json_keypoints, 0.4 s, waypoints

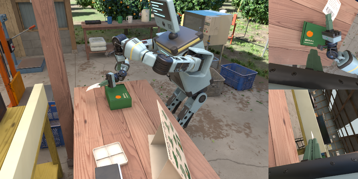R 677 7 177, 89 46 -5, 10 -8 99, 0. L 553 93 330, 0 -25 -97, 1 -97 25, 0. Base. Camera 824 1279 835, -27 -83 -48, -95 30 0
{"right": {"points": [570.3, -47.4, 183.5, 675.8, 8.2, 166.8, 677.9, 6.7, 187.0]}, "left": {"points": [553.1, 122.8, 446.1, 553.0, 83.7, 332.2, 552.8, 103.0, 327.3]}, "base": [0.0, 0.0, 0.000]}

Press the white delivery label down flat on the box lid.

{"right": {"points": [570.1, -46.3, 183.8, 675.7, 9.2, 167.1, 677.7, 7.7, 187.3]}, "left": {"points": [552.8, 125.2, 446.1, 553.1, 85.0, 332.6, 552.9, 104.3, 327.5]}, "base": [-13.7, -27.8, -0.046]}
